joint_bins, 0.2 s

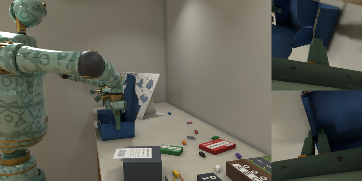R joints 94 25 -104 97 109 -89 97, 473 -95 859, 0 0 -100, -4 100 0, 9. L joints 59 65 -71 96 143 -64 25, 457 235 874, 3 -78 -62, -2 62 -78, 0. Torso joints 301. Base. Camera 363 -1134 1165, 19 97 -14, 98 -19 -3

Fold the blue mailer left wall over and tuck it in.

128 128 128 129 128 128 128 0 115 124 138 116 158 122 102 1 128 128 128 128
